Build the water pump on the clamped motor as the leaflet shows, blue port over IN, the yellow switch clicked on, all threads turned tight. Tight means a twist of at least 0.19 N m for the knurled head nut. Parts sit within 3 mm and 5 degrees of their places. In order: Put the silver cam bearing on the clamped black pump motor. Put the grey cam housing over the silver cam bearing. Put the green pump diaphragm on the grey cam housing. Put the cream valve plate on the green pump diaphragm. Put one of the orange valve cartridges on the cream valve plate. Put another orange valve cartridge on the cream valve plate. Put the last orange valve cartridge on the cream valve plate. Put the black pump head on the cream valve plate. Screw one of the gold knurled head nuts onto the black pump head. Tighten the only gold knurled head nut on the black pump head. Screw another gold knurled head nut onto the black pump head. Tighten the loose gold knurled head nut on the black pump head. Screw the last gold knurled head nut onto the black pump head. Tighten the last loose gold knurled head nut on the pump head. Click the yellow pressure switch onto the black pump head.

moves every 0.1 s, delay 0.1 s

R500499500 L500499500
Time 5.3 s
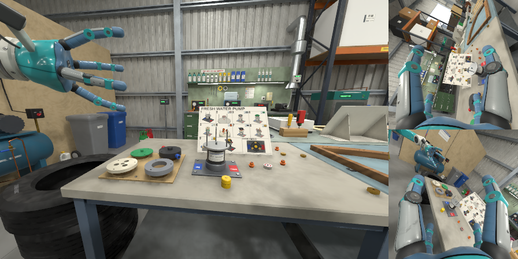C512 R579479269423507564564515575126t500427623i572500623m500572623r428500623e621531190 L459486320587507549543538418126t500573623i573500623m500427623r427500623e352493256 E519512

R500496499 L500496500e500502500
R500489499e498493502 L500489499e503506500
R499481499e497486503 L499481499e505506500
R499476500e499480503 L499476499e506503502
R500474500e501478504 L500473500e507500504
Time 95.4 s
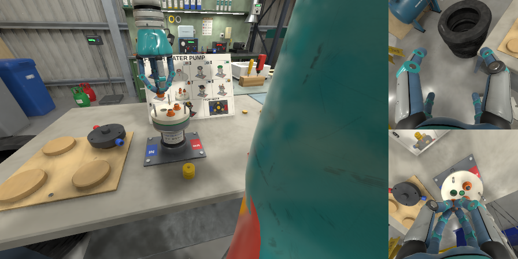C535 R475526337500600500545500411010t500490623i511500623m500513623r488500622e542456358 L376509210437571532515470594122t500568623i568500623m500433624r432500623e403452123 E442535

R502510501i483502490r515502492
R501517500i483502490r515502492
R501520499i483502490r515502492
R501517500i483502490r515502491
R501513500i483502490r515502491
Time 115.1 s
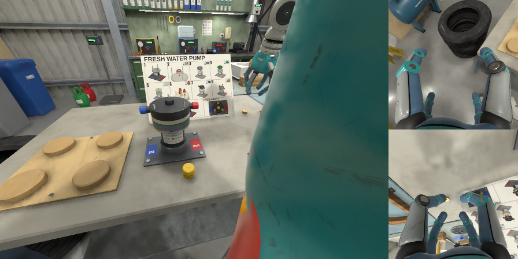C535 R555537368499597525442479578039t500474623i526500623m500526623r474500623e616488315 L376509210437571533515470594122t500568623i568500623m500433624r432500623e403452123 E442535

R528527535490507501500e489509514
R520528539490506500500e481509525
R509527543491506500500
R499526541492506500500
R492526531494505500500
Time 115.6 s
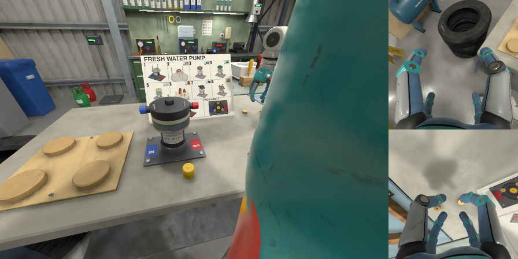C535 R568553388499600506452494587039t500474623i526500623m500526623r474500623e608492325 L376509210437571533515470594122t500568623i568500623m500433624r432500623e403452123 E442535

R489524519497503499500e475505523
R491519509e485502513
R495511504e493503505
R498505500
hold
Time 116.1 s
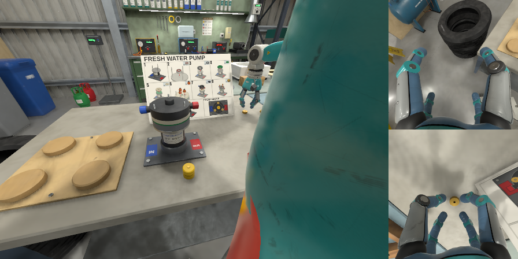C535 R563565398500600500456500590039t500474623i526500623m500526623r474500623e596495335 L376509210437571533515470594122t500568623i568500623m500433624r432500623e403452123 E442535

hold
hold
hold
R501501501500503500500
R501504503500505500500
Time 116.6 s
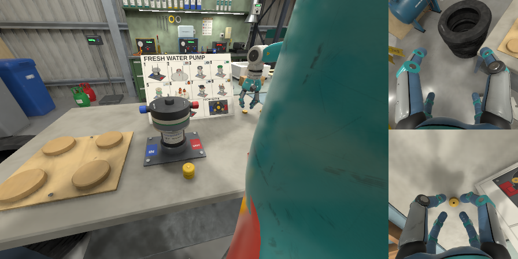C535 R563565398500600500458500591039t500474623i526500623m500526623r474500623e596496335 L376508210437571532515470594122t500568623i568500623m500433624r432500623e403452123 E442535

R502508506500508501500
R503511509500511501500
R503514507500510500500
R502515504500506499500
R501513502
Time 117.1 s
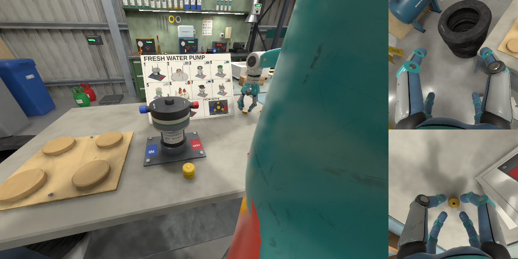C535 R564572401500600500472500596039t500474623i526500623m500526623r474500623e592500337 L376509210437571532515470594122t500568623i568500623m500433624r432500623e403452123 E442535

R500509500
R500504499
hold
R501499500
Rt500509499i493500500m500492500r508500500
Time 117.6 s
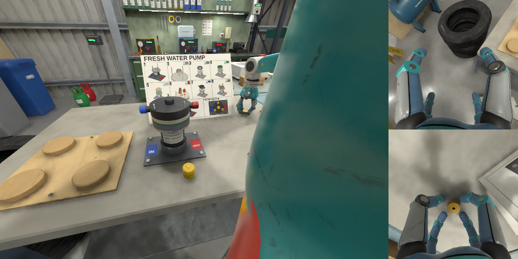C535 R564575401500600500472500596039t500474623i526500623m500526623r474500623e591501337 L376509210437571532515470594122t500568623i568500623m500433624r432500623e403452123 E442535

Rt500512499i489500500m500489500r511500500
Rt500505500i495500500m500495500r505500500
Rt500504498i493500497m500493497r507500497
Rt500509496i487500494m500487494r513500494
Rt500508497i489500495m500489495r511500495
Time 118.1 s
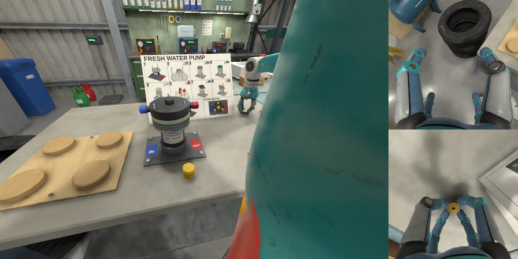C535 R564575401500600500472500596022t500483622i518500622m500518622r483500622e591501337 L376509210437571532515470594122t500568623i568500623m500433624r432500623e403452123 E442535

Rt500508497i489500495m500488495r511500495
Rt500508496i488500494m500488494r512500494
Ri488500495r512500495
hold
Rr511500495
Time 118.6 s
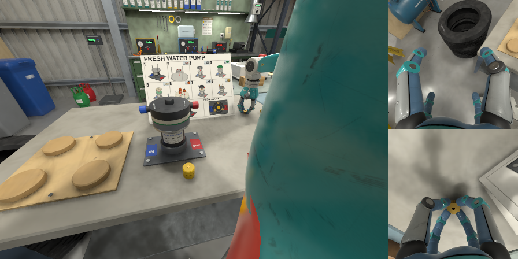C535 R564575401500600500472500596019t500484622i517500622m500516622r484500622e591501337 L376509210437571532515470594122t500568623i568500623m500433624r432500623e403452123 E442535

R500495500
R500489500
R503480497
R507468491e518483493
R501462484500497501500
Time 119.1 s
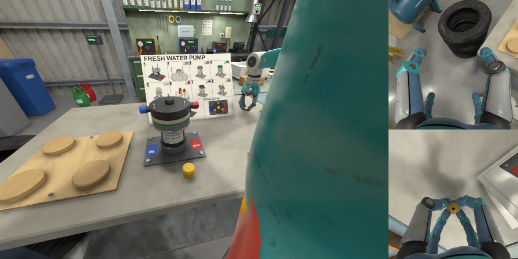C535 R566567400500600500472500596019t500484622i517500622m500516622r484500622e595497336 L376509210437571532515470594122t500568623i568500623m500433624r432500623e403452123 E442535

R488463475500492501500
R477466470500489500500t500509496i487500494m500487494r513500494
R471468471500489500500t500510494i485500492m500485492r515500492
R467470472499489500500t500512494i483500491m500483491r516500491e504489500
R465472473499489500500i482500490m500482490r517500490e498493504
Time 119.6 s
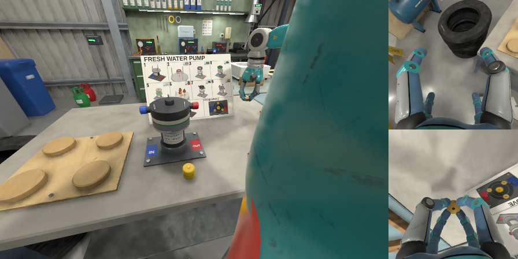C535 R555551386500600501457499590019t500484622i516500622m500516622r484500622e603488332 L376509210437571532515470594122t500568623i568500623m500433624r432500623e403452123 E442535

R462474475499489500500t500512494
R460475476500489500500t500510495i485500493m500485493r514500493
R459478477500489500500t500508496i488500494m500488495r511500495
R458479478499489501500
R456480479499489501500
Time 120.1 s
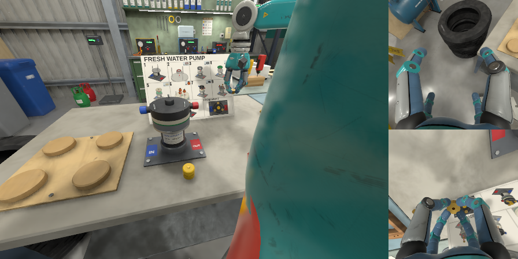C535 R531537372500600500437500578019t500484622i516500622m500517622r484500622e596481340 L376509210437571532515470594122t500568623i568500623m500433624r432500623e403452123 E442535

R456481479500490500500t500509496i487500494m500487494r512500494
R455482480500490500500e469493521
R455482480500489501500t500510495i485500492m500485492r514500492e464502520
R455483479499489501500t500509495i487500493m500487493r512500493e461508519
R454484479499489501500t500508496i488500494m500488494r511500494
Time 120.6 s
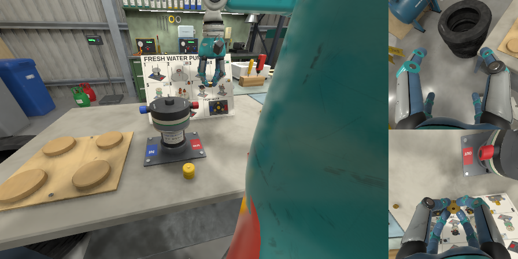C535 R507527360500600500422500563019t500484622i516500622m500516622r484500622e578479351 L376508210437571533515470594122t500568623i568500623m500433624r432500623e403452123 E442535

R454484479500489501500r511500495e453508516
R454484478500489501500e453500514
R457485478500490501500e455495511
R462487480500490501500e460492508
R472493485500493501500e471492505
